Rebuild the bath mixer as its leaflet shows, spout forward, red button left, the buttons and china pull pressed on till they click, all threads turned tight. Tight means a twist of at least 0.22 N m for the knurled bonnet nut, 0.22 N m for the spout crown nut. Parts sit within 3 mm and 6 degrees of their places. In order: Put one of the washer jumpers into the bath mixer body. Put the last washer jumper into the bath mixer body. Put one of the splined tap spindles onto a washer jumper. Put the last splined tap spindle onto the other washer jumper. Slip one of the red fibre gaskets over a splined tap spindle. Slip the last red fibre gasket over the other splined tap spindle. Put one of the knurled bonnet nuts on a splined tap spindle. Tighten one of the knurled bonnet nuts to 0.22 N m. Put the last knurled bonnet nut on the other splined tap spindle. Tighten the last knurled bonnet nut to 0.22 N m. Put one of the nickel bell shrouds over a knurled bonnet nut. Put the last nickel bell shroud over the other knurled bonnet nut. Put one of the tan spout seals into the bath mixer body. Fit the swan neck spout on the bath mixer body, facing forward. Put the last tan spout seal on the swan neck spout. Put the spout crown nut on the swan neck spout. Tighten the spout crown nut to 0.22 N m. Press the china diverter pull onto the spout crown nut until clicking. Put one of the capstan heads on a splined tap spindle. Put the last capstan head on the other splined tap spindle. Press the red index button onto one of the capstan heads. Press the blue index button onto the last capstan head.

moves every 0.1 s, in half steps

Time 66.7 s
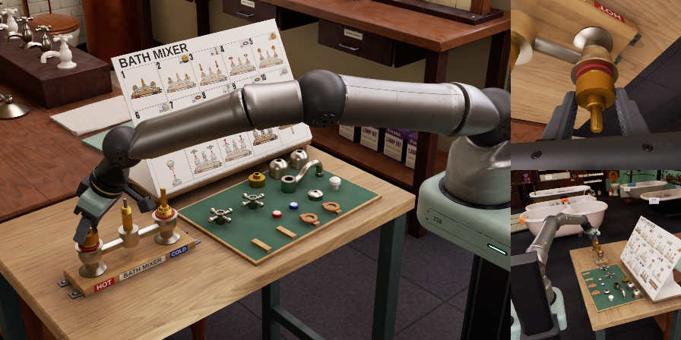C528 R409692538457588518462500408040e523617528

R501500502500570500500
R500500500499536503510
R499500498499492503507
R499500496500452500500e512452491
R499500498500422500500
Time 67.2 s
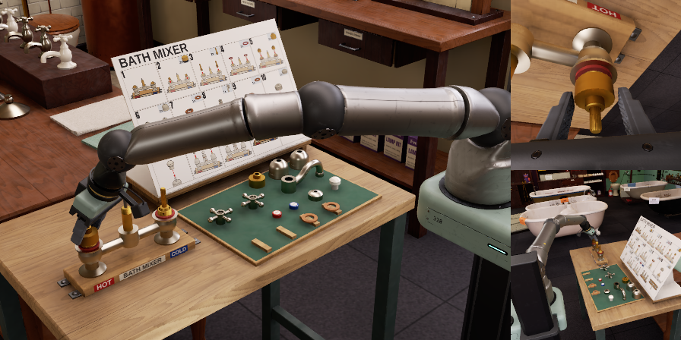C528 R409692538457588517464500407047e523622526

R499500496500408500500
R500498496500404500500
R500500496500402500500
R500500496500400500500
R501498497498404501500
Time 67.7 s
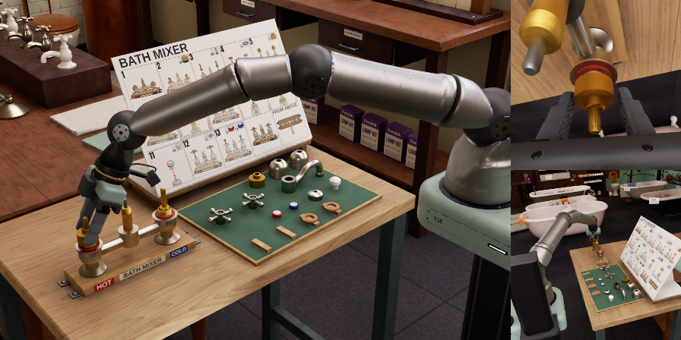C528 R410692536460588475553501415047e520612547

R502498499497424499500
R503500501499454498489
R500502500500500500500
R499500503500542500500
R497502503500576500500
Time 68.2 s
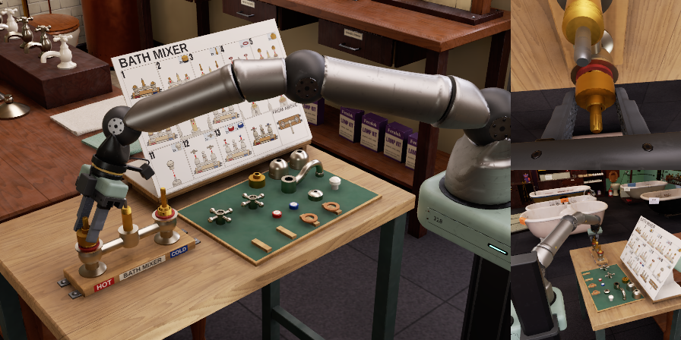C528 R410692536462588473558500418040e518617553

R498502505500594500500e526452411
R500500506500598500495
R500500506500600500500
R500498506500598500500
R501498504500594500500
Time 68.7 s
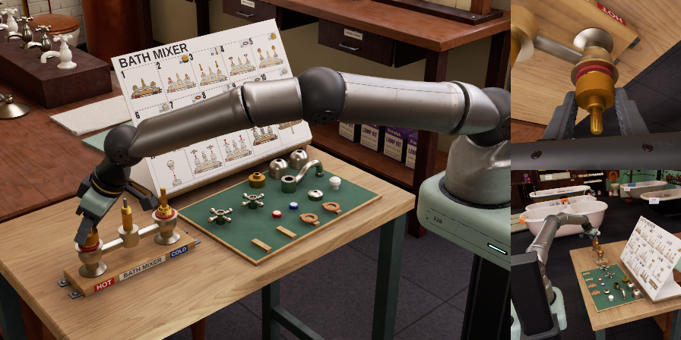C528 R409692538456589515468500405039e523616528

R501498502501578502500
R500498500501552502510
R499498498501508502508
R499500498500466500500
R499500498500432500500
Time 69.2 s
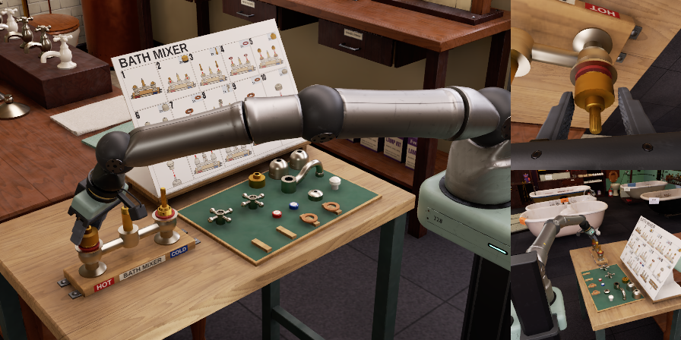C528 R410692538458588520458500409047e522624526

R499500498498412501500
R500500496500406500500
R500500496500402500500e485470589
R500500496500400500500
R500498496499400498500
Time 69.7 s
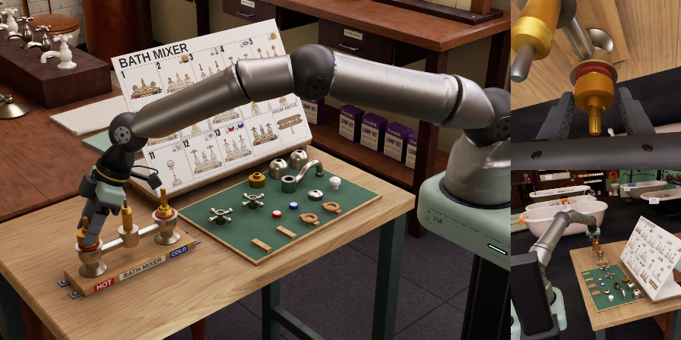C528 R410692536459588478547500412047e521611545

R501498497499416498500
R503502501498438501489
R503500501498482501500
R499500503500528500500
R499500503500564500500
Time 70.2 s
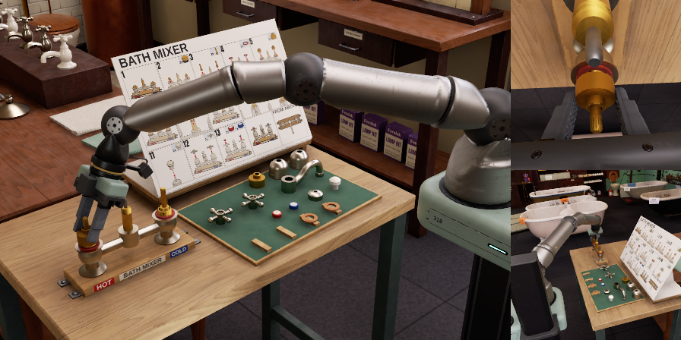C528 R410692536463588471563500422040e518618554

R498502505499588498500
R500502506499600498495
R500500506500600500500
R502500506500598500500
R501500504500598500500
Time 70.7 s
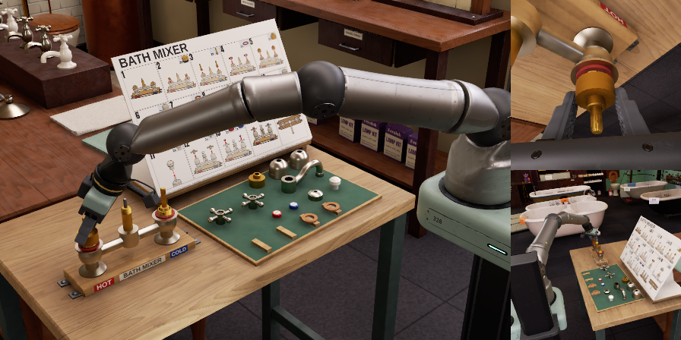C528 R409692538455588511476500403040e523614530

R501500504500586500500
R501498502500566500500
R500500500501542502500
hold
R499500498
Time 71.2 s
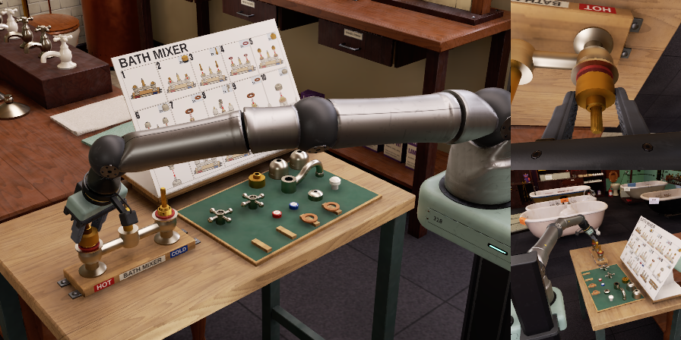C528 R410692538463588530438501422040e521630528

hold
R499500498498500501510
R499500498498488501508
R499500496500466500500
R499498498500440500500
R499500498500418500500
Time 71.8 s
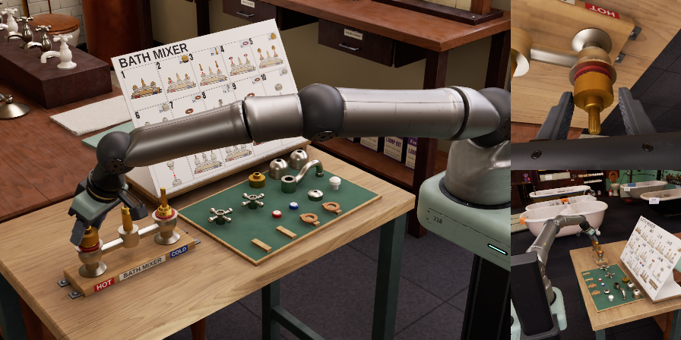C528 R409692538457588519460500408048e523621526

R501500497500408500500e497432559
R500500496500404500500
R500500496499402498500
R501498497499400498500
R501498497498408501500
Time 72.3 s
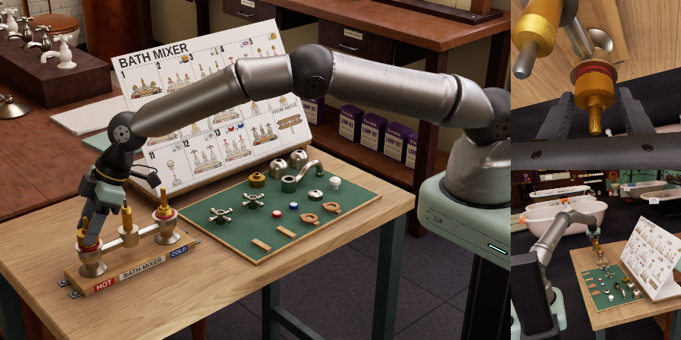C528 R410692536459589477549500413048e520613549

R502500499498428501500
R501502502500462500488
R501502502499508498500
R499500503500550500500
R497500503500582500500e524436429
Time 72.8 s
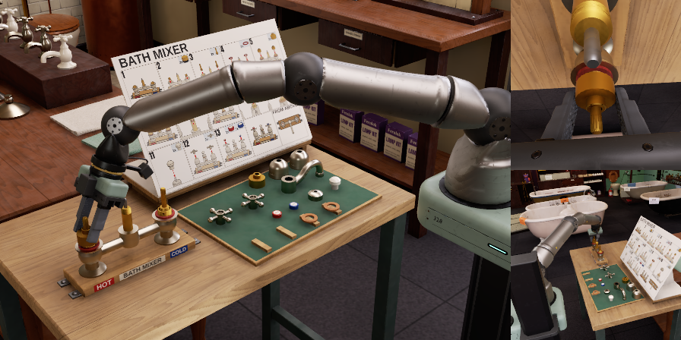C528 R410692536463588471562500421040e518616553

R498500505500596500494
R500500504500600500500
R500500506500598500500
R501500504500596500500
R501498504500592500500
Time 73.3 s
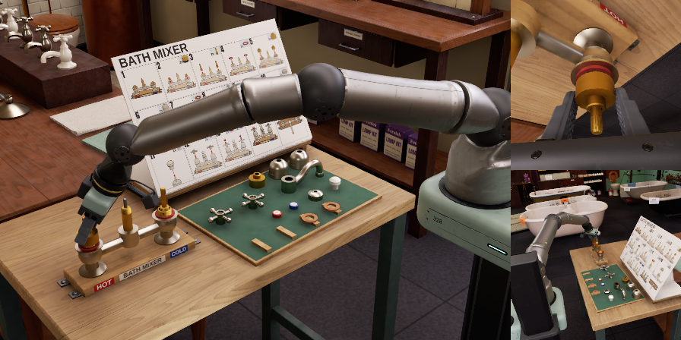C528 R409692538455588512474500403040e523617528

R501498502500574500500
R500498500501546502510
R499498498501500502507
R499502498500458500500
R499500498500428500500
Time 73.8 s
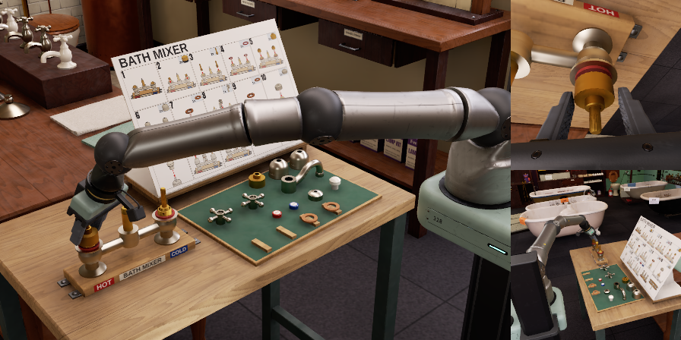C528 R410692538459588521454500411047e523623526

R500500496500410500500
R500500496500404500500
R500500496500402500500
R500500496500400500500e478508599
R501498497497402499500
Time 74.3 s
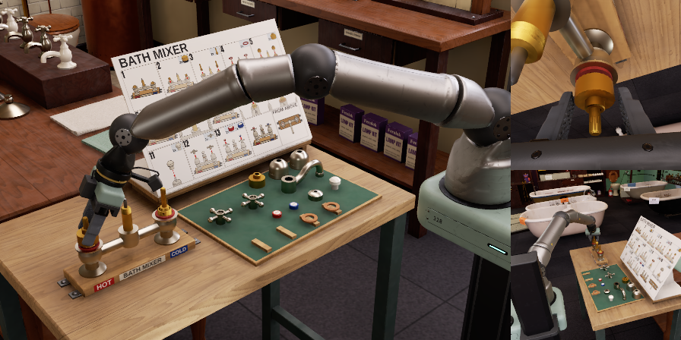C528 R410692536457588481542501409047e520612546

R501500497497420499500
R501500502498446501489
R501500502500490500500
R499502503499536498500
R499502503500572500500
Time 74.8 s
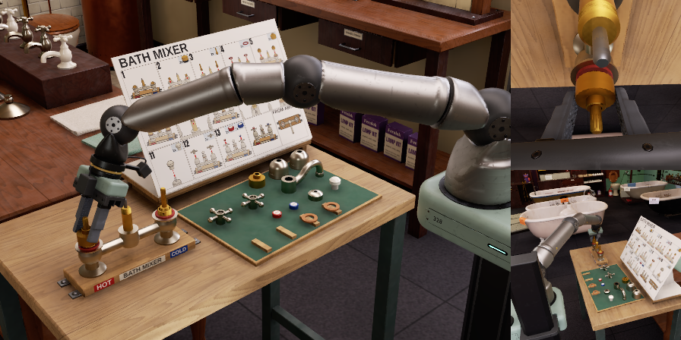C528 R410692536465588469566500425040e518618554

R500502504500592500500
R500500506499598498494
R500500506499598498500
R500500506500598500500
R501500504500596500500
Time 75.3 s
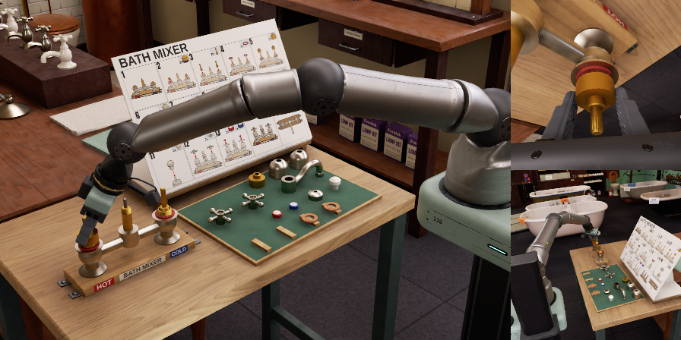C528 R410693538454589509481500402040e523615530

R501498502500582500500
R499498503501560502510
R498498501501518502508
R499502498501474502500
R499500496498438501500e515436494
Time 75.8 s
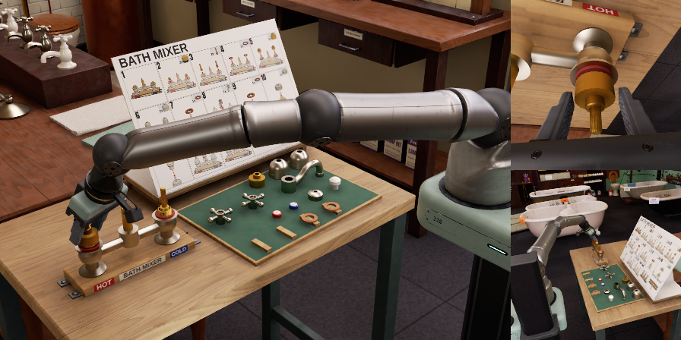C528 R410693538460588524450500414048e522624526

R500500496500416500500
R499500498500406500500
R500500496500402500500
R500500496500400500500
R502500495500400500500
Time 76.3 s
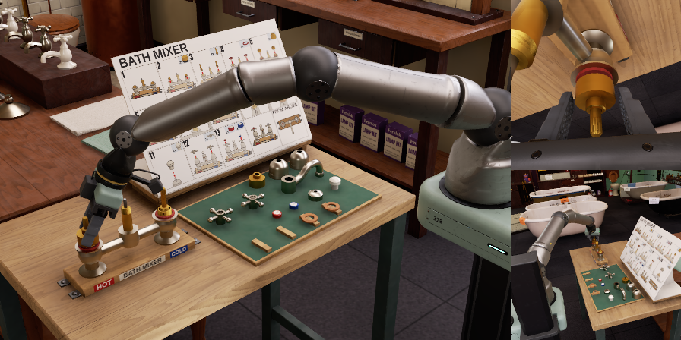C528 R410693536456588484535500406048e521611544

R501498497499412498500
R500498500499432498488
R501502502498472501500
R501502502498518501500
R500502504500558500500
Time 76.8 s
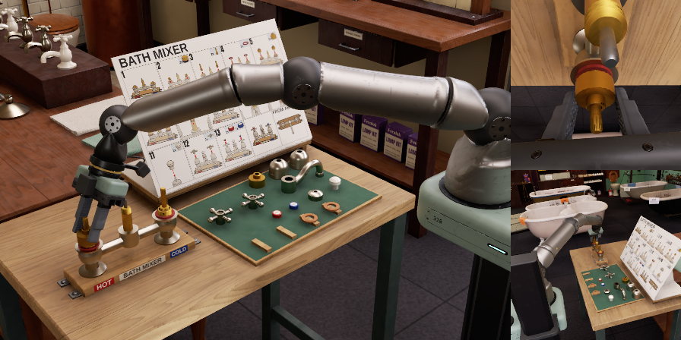C528 R410692536466588467570500428040e517619555

R500502504501586497495
R500502506501598497500
R500502506500598500500
R500502506500598500500
R502500506500598500500
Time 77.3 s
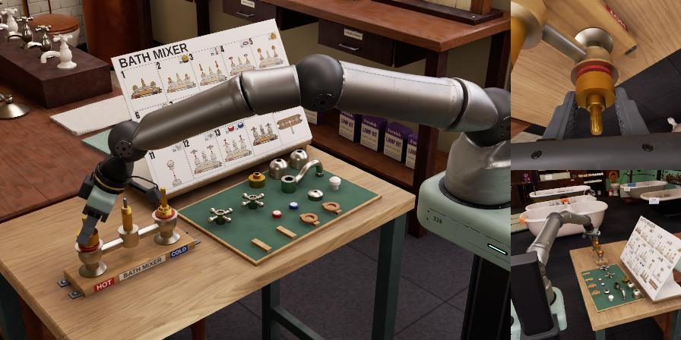C528 R409693538454588505489500401039e523614531

R501500504500590500500
R501500502501570502500
R500500500501546502500
R502500499499522503500
hold
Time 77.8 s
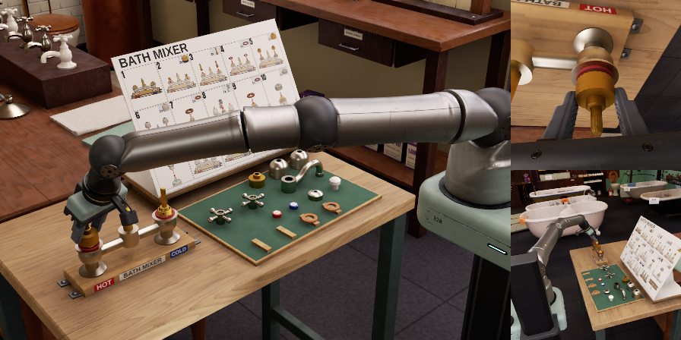C528 R410692538463588529438500422039e521629527

R501500497500502500500
hold
hold
R499500496500478500510
R499500496500454500509e518446480
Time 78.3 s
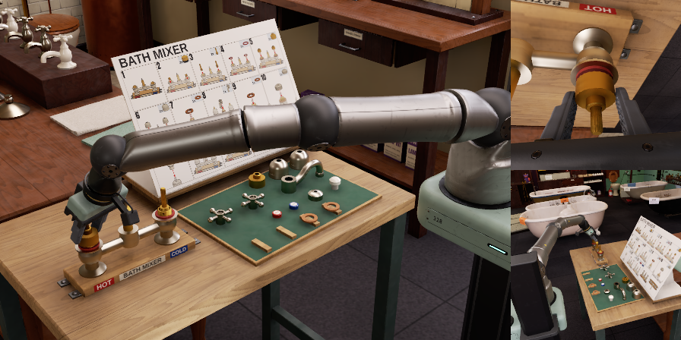C528 R410693538461588527443500418049e522627526

R499500498500434500500
R499500498499416498500
R501500497499408498500
R500500496500404500500
R502498493500402500500
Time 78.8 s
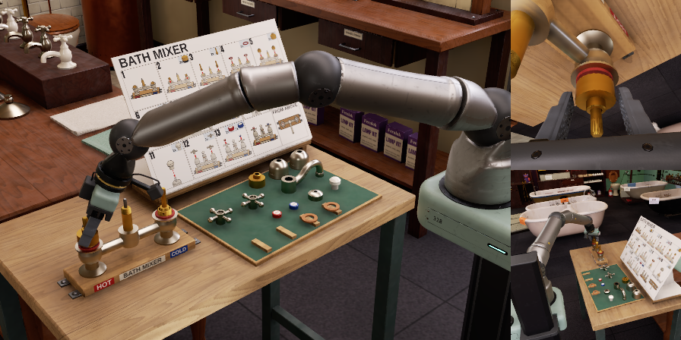C528 R410693537454588491518500402048e522611539

R500498496500400500500
R502500499498412501500
R503500501498434501488
R501500502500478500500
R498502501499524498500
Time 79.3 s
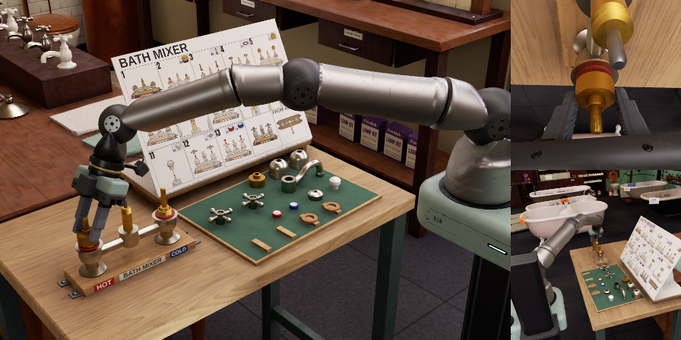C528 R410692536468588465574500433040e517621556

R499502503499562498500e517444450
R497502503500588500500
R500502504500598500494
R500502506500598500500
R500502506500596500500
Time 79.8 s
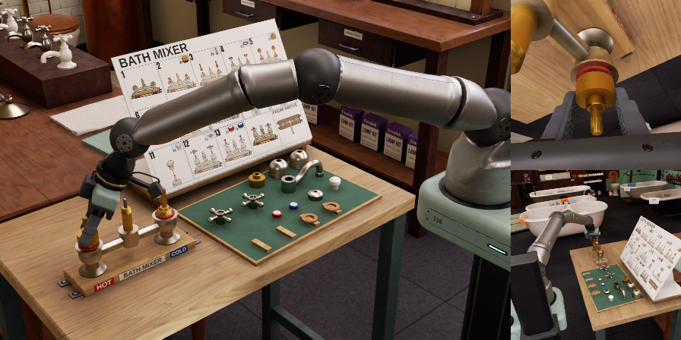C528 R409693537453588498505500400040e523612535

R501500504500596500500
R501500504500588500500
R501500502500568500500
R500500500501532502510
R497500499501486502507
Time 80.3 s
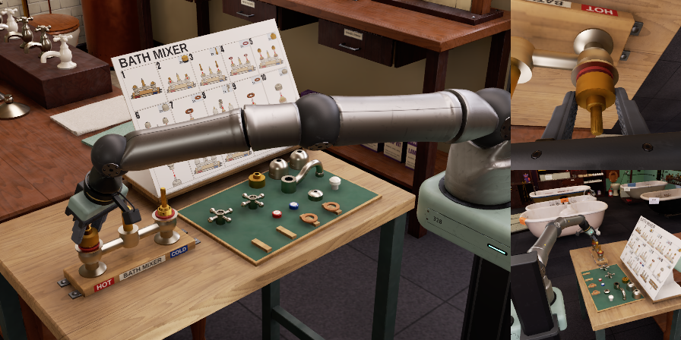C528 R410693538462588528442500419042e522628526

R497500497500448500500
R499500496498424501500
R500500496500410500500
R500500496500404500500
R500500496499402498500e483482595
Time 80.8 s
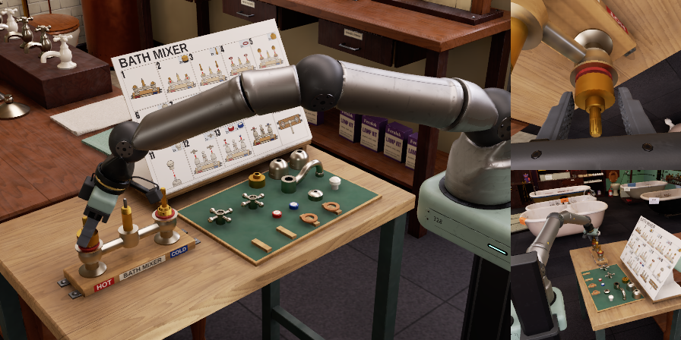C528 R410693537453588496509500400047e522612537

R501498497500400500500
R502500495500404500500
R502500499497424499500
R501500502497454499489
R501500502500500500500
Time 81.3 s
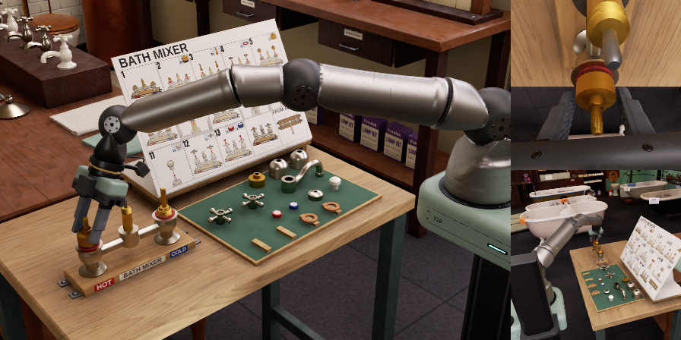C528 R410693536469588465575500434040e517623556

R499500503500544500500
R497502503500576500500
R498502505500594500494
R500500504500600500500
R500500506500600500500
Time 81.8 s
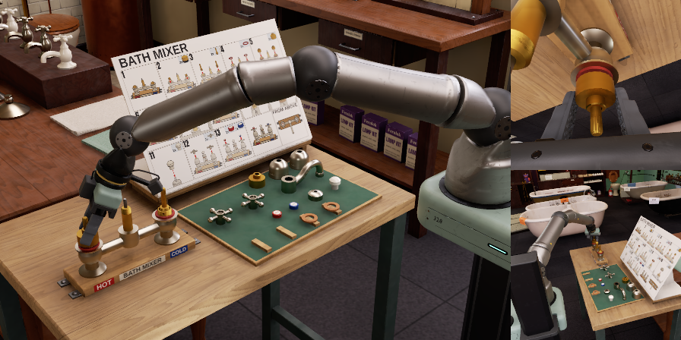C528 R409693537453588493514500401040e522611538

R502500506500598500500
R501500504500594500500
R501498502500578500500
R500500500501552502510
R499500498501508502507
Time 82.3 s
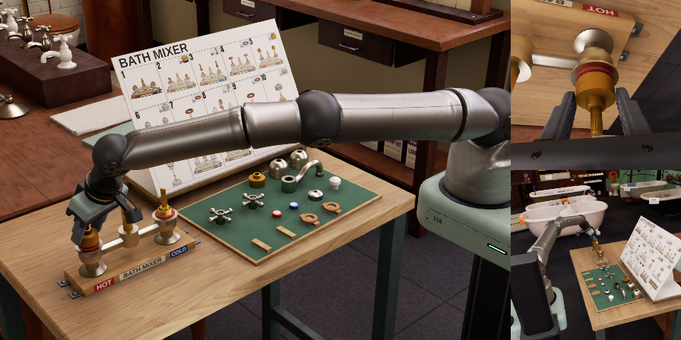C528 R410693538462588527442500419051e521628527

R497500499500466500500
R497498499498436501500
R501500497498416501500e507426529
R500502496500408500500
R500502496500404500500
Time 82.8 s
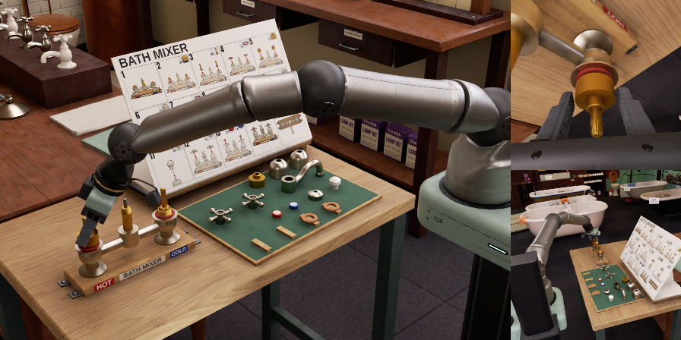C528 R410693537453588500500500400047e523613533

R501500497500402500500
R502496495500398500500
R500498496500412500500
R501500502500436500489
R503502501499478498500
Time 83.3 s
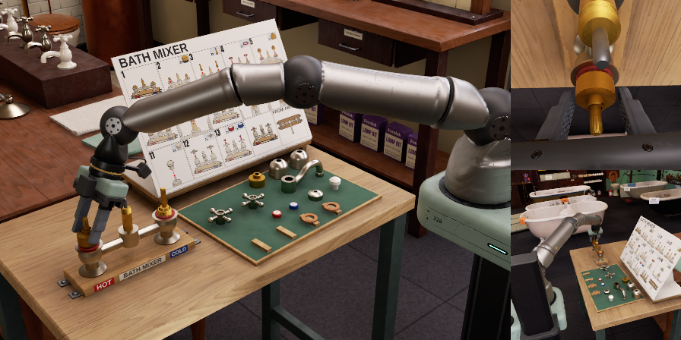C528 R410693536468588466574501432039e517621555

R501502502497522499500
R499502503500560500500
R500502504500588500495
R500502506500598500500
R500502506499598498500
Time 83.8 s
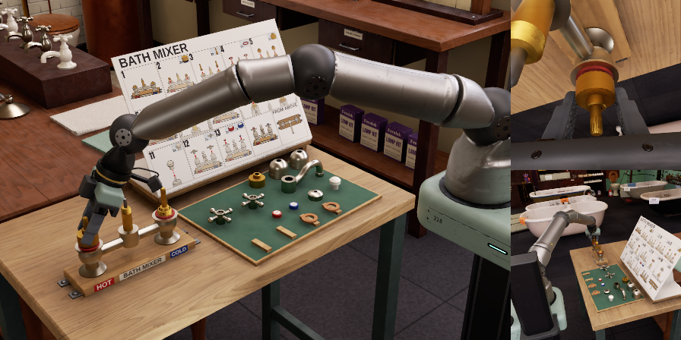C528 R409693537454588489524500403040e521611541

R502500506499598498500
R502500506500598500500
R501500504500588500500
R503500501500570500500
R502500499501544502500
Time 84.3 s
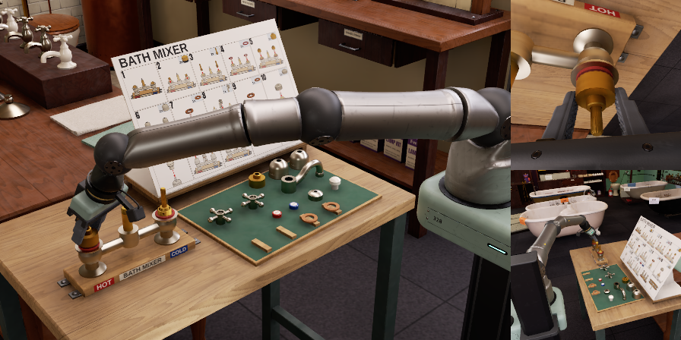C528 R410693538462589526444500417040e522627527

R501500497501518502500
hold
R501500497498502501500
hold
hold
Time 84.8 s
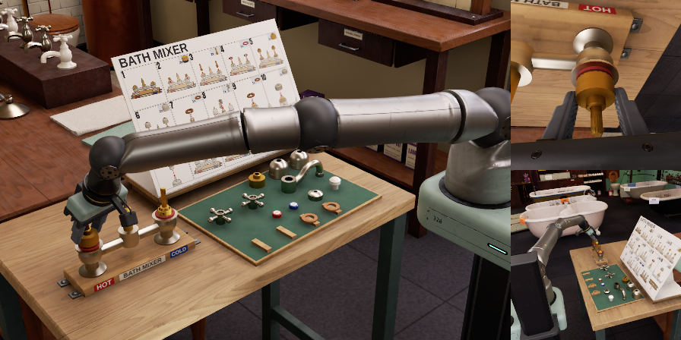C528 R410693538463588530437500422040e521630527

R499500496500478500510
R499500496500454500508
R499500496498432501500e516430498
R500500496497416499500
R501500497500408500500
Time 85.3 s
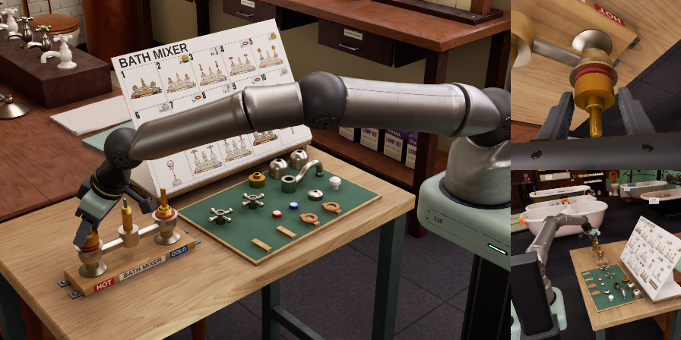C528 R410693537454588508482500402048e523616529

R501500497500404500500
R500498496500402500500
R500498496500400500500
R501498497500414500500
R500500500500434500489
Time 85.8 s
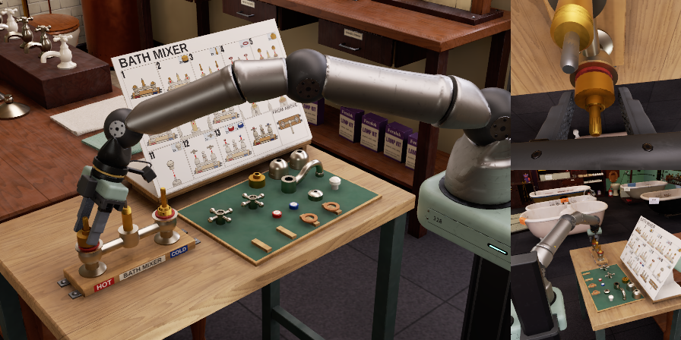C528 R410693536464588469566500425048e518617553

R501502502499476498500
R500502504499524498500
R500502504500562500495
R500504504500588500500
R500502506500598500500
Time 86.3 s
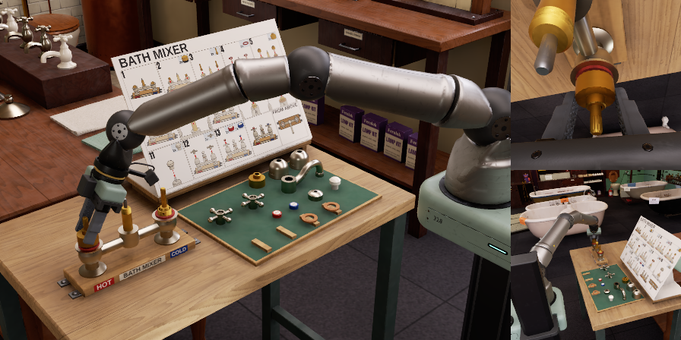C528 R409693536457588480542500409040e520612547

R502502506499598498500
R502502506499598498500
R502502506500598500500
R503500503500588500500
R503500501500568500500
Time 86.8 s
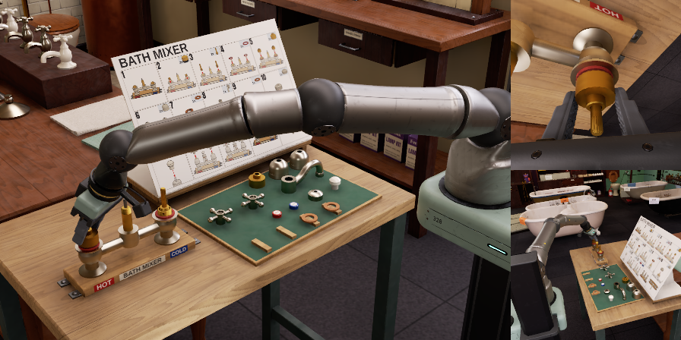C528 R409693538459589521454500411040e522623526

R502500499501532502510
R501500497501486502508
R499502496500448500500e512450491
R499500496498424501500
R500500496500412500500
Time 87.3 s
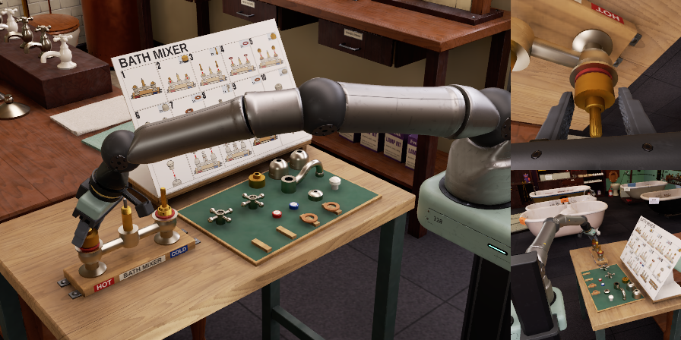C528 R409693538455588512473500404048e523618527

R500498496500406500500
R500500496499402498500
R501498497500400500500
R501498497500406500500
R502500499500424500500
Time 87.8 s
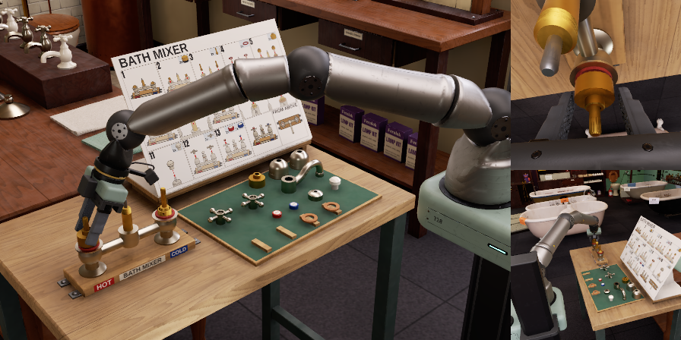C528 R410693536462588472560501420048e519616551

R501502502497454499489
R501500502499500498500
R499502503500542500500
R499502503500574500494
R498502505500594500500
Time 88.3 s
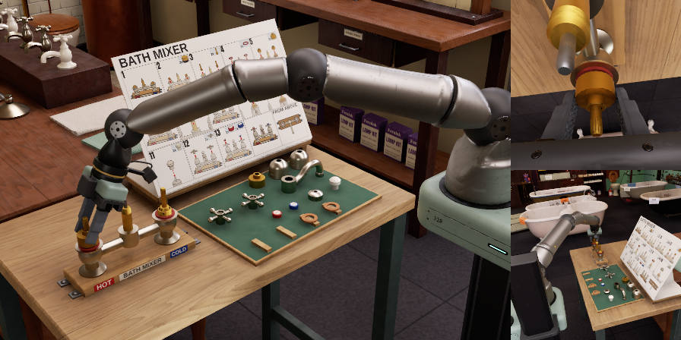C528 R410693536459588476551500414040e519614549

R500502506500600500500e523484394
R500502506500600500500
R502500506499598498500
R501500504500594500500
R501500502501578502500
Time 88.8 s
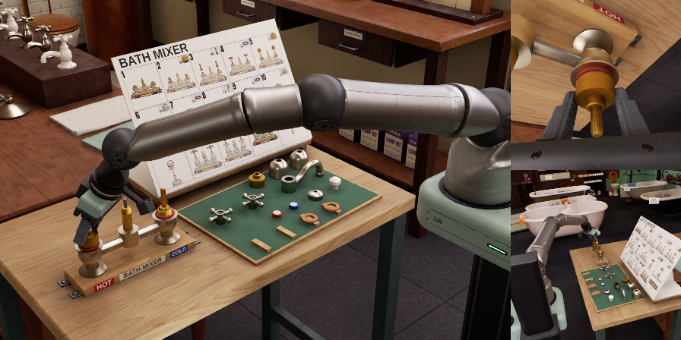C528 R410693538457589518460500408041e523621526

R500500500501552502510
R499500498500510500507
R499502498500466500500
R499500498498434501500
R499498496500416500500
